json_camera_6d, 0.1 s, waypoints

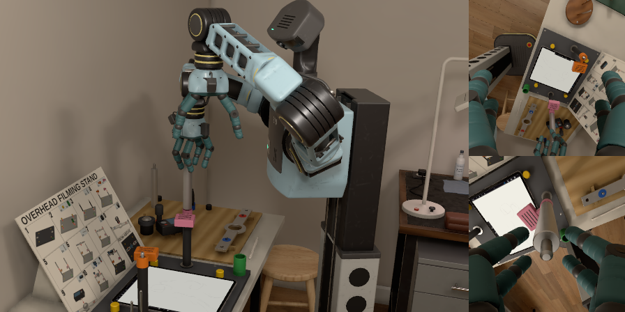R -114 22 1572, -4 95 30, 64 -20 74, 37, tips 18 -26 131, 19 27 131, -19 26 131, -19 -26 131. L -57 -54 1217, -3 95 30, -99 0 -12, 112, tips 19 66 131, 19 -66 131, -19 -66 131, -19 66 131. Base. Camera 820, 4 -96 -29
{"right": {"position": [-0.114, 0.022, 1.572], "rotation": [-0.768, -0.215, 0.603, 0.640, -0.205, 0.741], "gripper": 0.037, "thumb": [0.018, -0.026, 0.131], "index": [0.019, 0.027, 0.131], "middle": [-0.019, 0.026, 0.131], "ring": [-0.019, -0.026, 0.131]}, "left": {"position": [-0.057, -0.054, 1.217], "rotation": [0.114, 0.299, -0.947, -0.993, 0.002, -0.118], "gripper": 0.112, "thumb": [0.019, 0.066, 0.131], "index": [0.019, -0.066, 0.131], "middle": [-0.019, -0.066, 0.131], "ring": [-0.019, 0.066, 0.131]}, "base": [0.000, 0.000, 0.000]}

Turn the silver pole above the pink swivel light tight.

{"right": {"position": [-0.110, 0.020, 1.581], "rotation": [-0.994, -0.065, 0.090, 0.105, -0.290, 0.951], "gripper": 0.037, "thumb": [0.018, -0.027, 0.131], "index": [0.019, 0.027, 0.131], "middle": [-0.019, 0.026, 0.131], "ring": [-0.019, -0.025, 0.131]}, "left": {"position": [-0.057, -0.054, 1.217], "rotation": [0.105, 0.298, -0.949, -0.994, -0.001, -0.110], "gripper": 0.112, "thumb": [0.019, 0.066, 0.131], "index": [0.019, -0.066, 0.131], "middle": [-0.019, -0.066, 0.131], "ring": [-0.019, 0.066, 0.131]}, "base": [0.000, 0.001, 0.000]}
